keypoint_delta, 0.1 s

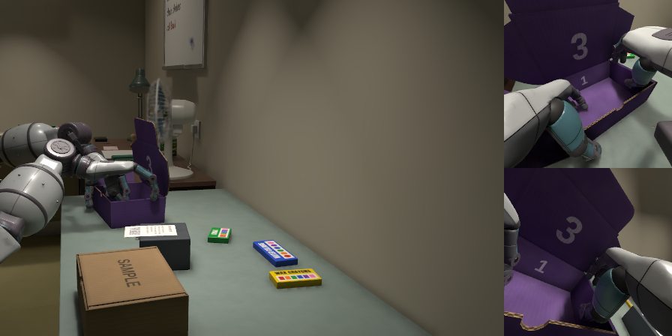R -306 346 1307, 55 84 3, 82 -54 19, 57, tips 19 21 153, 30 101 155, 6 95 154. L -440 390 1424, 3 91 -41, -96 -9 -26, 53, tips 21 -8 153, 25 -110 154, 8 -54 91. Base. Camera 416, 1 18 98, 100 -4 0

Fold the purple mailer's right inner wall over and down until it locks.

R514522505499494491475520486t503505500i500493500m500499500 L506516502484495496491504499t500505500i496497501m500500500 B500500500
